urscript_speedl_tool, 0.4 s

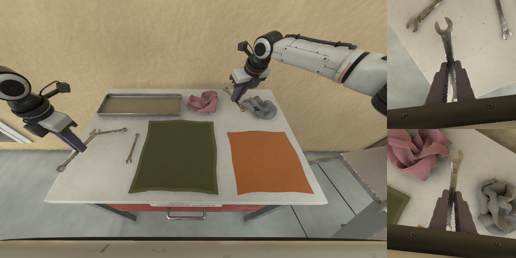R 187 434 516, -9 96 27, 94 0 34, 13. L -398 446 269, 0 100 0, 94 0 -33, 14. Base. Head 0 52. Camera 1331, 0 79 62, 100 0 0

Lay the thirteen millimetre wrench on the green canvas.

speedl(in_tool([-0.049, -0.009, -0.041, 0.10, -0.01, -0.33]), a=5) # right
rq_move(240) # right
speedl(in_tool([0.109, 0.127, -0.022, 0.01, 0.01, 0.60]), a=5) # left
rq_move(239) # left
set_base([0.000, 0.000, 0.000])
set_head([0.00, 0.00])
